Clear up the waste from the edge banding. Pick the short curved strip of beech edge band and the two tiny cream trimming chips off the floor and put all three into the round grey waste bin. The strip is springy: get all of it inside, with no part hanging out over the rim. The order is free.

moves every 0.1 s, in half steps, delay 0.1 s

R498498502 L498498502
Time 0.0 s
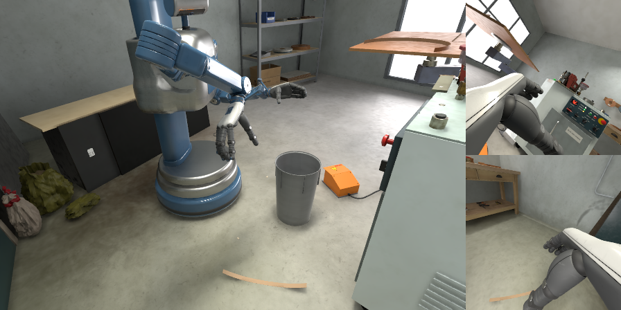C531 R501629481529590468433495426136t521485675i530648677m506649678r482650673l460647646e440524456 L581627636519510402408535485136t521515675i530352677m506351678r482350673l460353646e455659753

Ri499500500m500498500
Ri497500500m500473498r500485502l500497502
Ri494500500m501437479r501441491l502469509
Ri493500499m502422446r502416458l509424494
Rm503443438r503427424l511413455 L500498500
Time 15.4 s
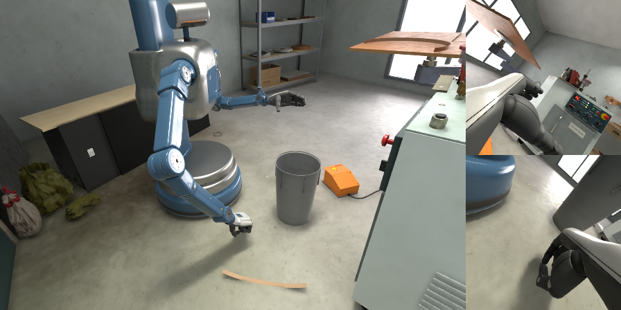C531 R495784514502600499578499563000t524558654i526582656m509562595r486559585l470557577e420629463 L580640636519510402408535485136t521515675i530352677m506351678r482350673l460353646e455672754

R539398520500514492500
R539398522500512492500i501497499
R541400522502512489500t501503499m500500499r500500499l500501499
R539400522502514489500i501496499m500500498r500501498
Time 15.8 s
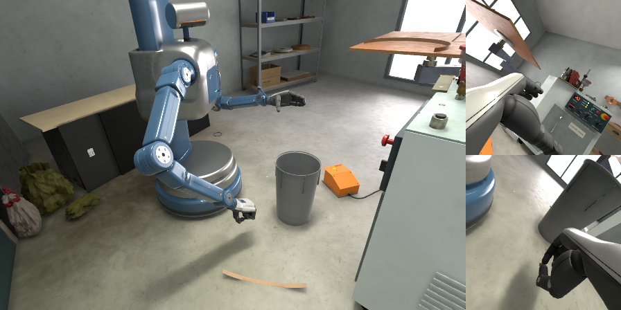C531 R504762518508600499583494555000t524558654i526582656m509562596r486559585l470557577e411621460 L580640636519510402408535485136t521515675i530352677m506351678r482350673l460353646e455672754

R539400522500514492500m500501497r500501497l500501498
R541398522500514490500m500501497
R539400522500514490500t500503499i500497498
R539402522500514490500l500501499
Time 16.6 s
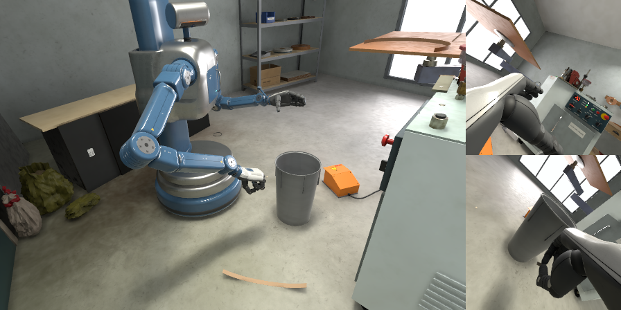C531 R521719528520598497592483536000t524558655i526581656m509563591r486560582l469559574e405611457 L580640636519510402408535485136t521515675i530352677m506351678r482350673l460353646e455672754

R547406527500514490500
R553408528500514490500
R557412529502514491500
R560414530502514491500
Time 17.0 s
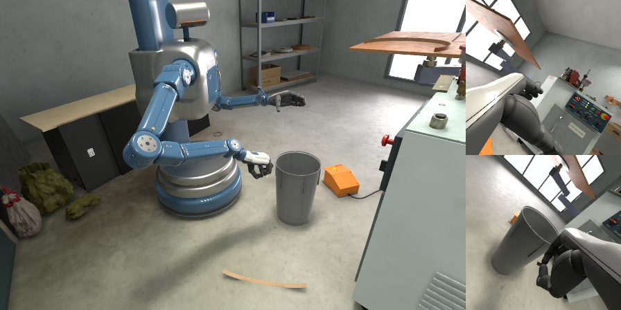C531 R532698533526596495594476526000t524558655i526581656m509563591r486560582l469559574e409615457 L580640636519510402408535485136t521515675i530352677m506351678r482350673l460353646e455672754

R566422533502516491500
R573430538504516491500e559574528
R580446540504514491500e571584538
R587462543504514491500e580592549
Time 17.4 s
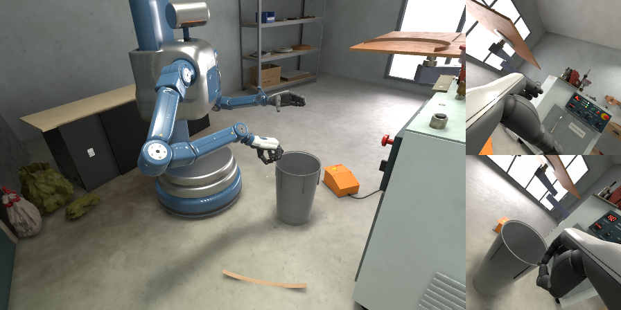C531 R548682541531595495594470514000t524558655i526581656m509563591r486560582l469559574e421630463 L580640636520511402408535485136t521515675i530352677m506351678r482350673l460353646e455672753

R593486544507514492500e584594560
R595504545507512494500e581588567
R593526542507512494500e572580571 Le502500500
R586548537507510492500e558572570
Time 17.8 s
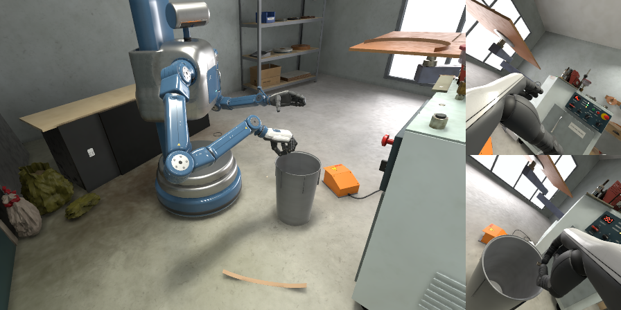C531 R568680551533594497594467503000t524558655i526581656m509563591r486560582l469559574e439648477 L581640636519511402408535485136t521515675i530352677m506351678r482350673l460353646e455672753

R572570530505508493500
R560582522
R546590517501502496500
R533592511501502496500e503536542
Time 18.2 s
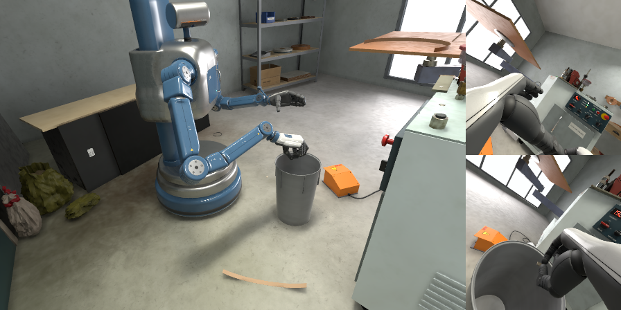C531 R584696558535594498594465498000t524558655i526581656m509563591r486560582l469559574e446660490 L580641636520510402408535485136t521515675i530352677m506351678r482350673l460353646e455672753

R522584506
R515568501
R507546503
R500522500
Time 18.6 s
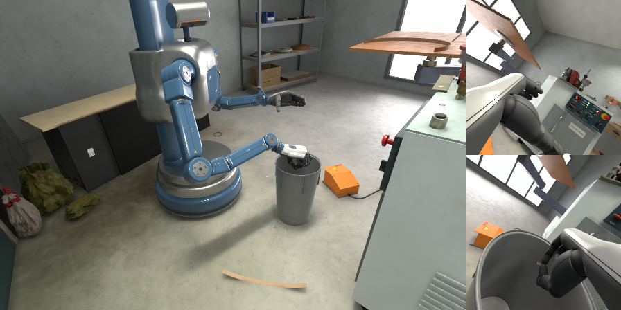C531 R589712560536593498593464497000t524558655i526581656m509563591r486560582l469559574e447665496 L580641636520510402408535485136t521515675i530352677m506351678r482350673l460353646e455672753

hold
Rt500502499i500499499m500499502r500500501l501499501
Rm500499503r500499502l501499502
Rm500499504r500499503l501499503
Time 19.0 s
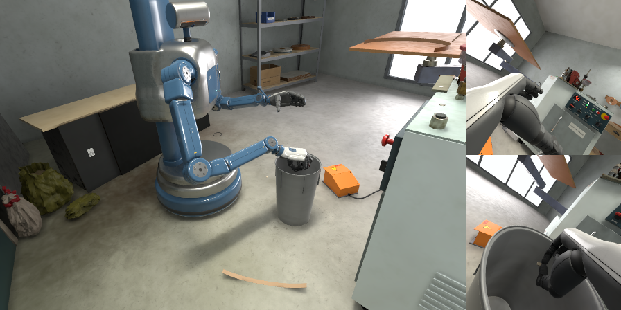C531 R589713560536593498593464497000t524558655i526581656m509563592r486560582l469558575e446665496 L580641636519510402408535485136t521515675i530352677m506351678r482350673l460353646e455672753

Rl501499502
hold
R498500498
hold
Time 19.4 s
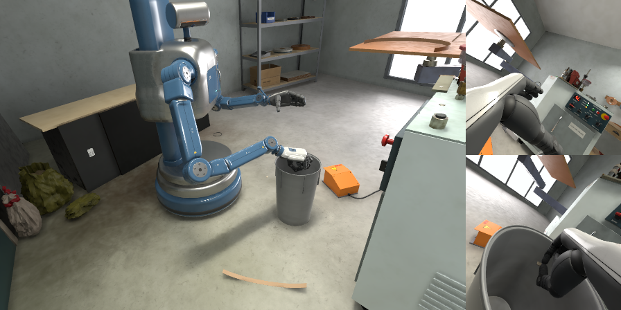C531 R589714560536593498593464497000t524559655i526581656m509562595r486559585l470557577e446665496 L580641636519510402408535485136t521515675i530352677m506351678r482350673l460353646e455672753

hold
R500498500
Rm500500501
R500496500t500501500i500499500
R500494500t500499500i500501500m500500499
Rm500500499
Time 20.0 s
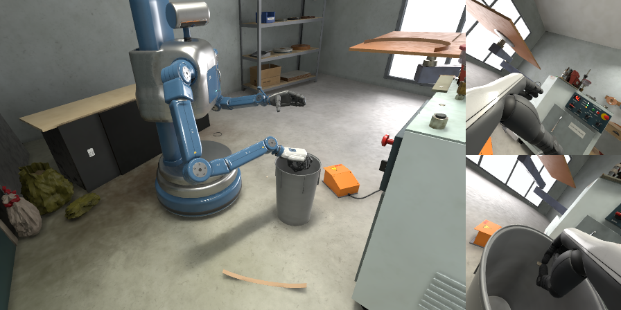C531 R589713559536593498593464497000t524559655i526581656m510562596r486559585l470557577e446665496 L580641636519510402408535485136t521515675i530352677m506351678r482350673l460353646e455672754

R498496500t500498500i500502500
Rt500492500i499504500m500500503r500500503l500499502
Rt500489500i499508500m499502505r500499506l501498504
Rt500488500i499509500m499501506r500499507l501498504
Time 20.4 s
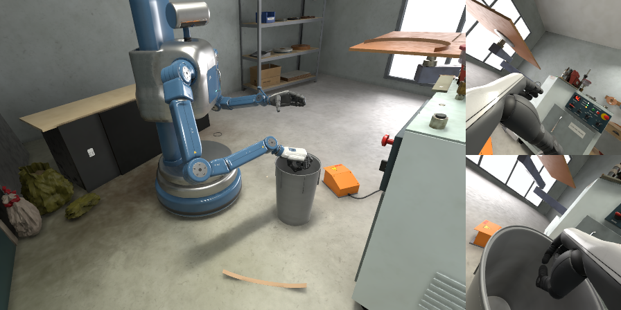C531 R589713559536593498593464497001t524552655i525586656m509562598r486558588l470556579e446665496 L580641636519510402408535485136t521515675i530352677m506351678r482350673l460353646e455672754

Ri499506500m499501505r500498504l501499503
Ri499502501m500500503r499500503l500500503
Ri500499500m500500503r499500502
Ri500498500l500500502
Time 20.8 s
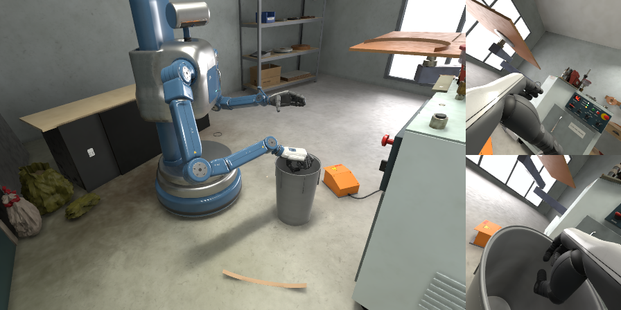C531 R589713559536593498593464497012t524544655i524592657m509563602r486557593l470555583e446665496 L580641636519510402408535485136t521515675i530352677m506351678r482350673l460353646e455672753

Rr500500501
Rm500499502
hold
Li498500500m500514500r500505501
Li495500500m500549489r500533498l501518507
